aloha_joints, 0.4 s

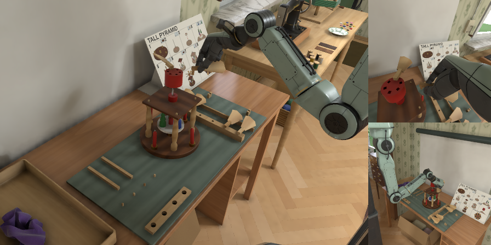R joints 8 0 120 1 -76 41, 598 -22 294, 27 38 -88, 78 -62 -2, 0, tips 19 42 149, 22 68 150, 8 54 76, -13 51 67. Torso joints 828. Base. Camera 30 777 821, 48 -62 -62, -75 -66 8
[0.131, -0.005, 2.093, 0.021, -1.323, 0.712, 0.00, 0.019, 0.042, 0.149, 0.022, 0.068, 0.150, 0.008, 0.054, 0.076, -0.013, 0.051, 0.067, 0.828, 0.000, 0.000, 0.000]

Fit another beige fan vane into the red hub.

[-0.196, 0.066, 2.193, -0.396, -1.590, 1.157, 0.00, 0.020, 0.052, 0.146, 0.024, 0.058, 0.147, 0.008, 0.054, 0.076, -0.013, 0.051, 0.067, 0.828, 0.000, 0.000, 0.000]
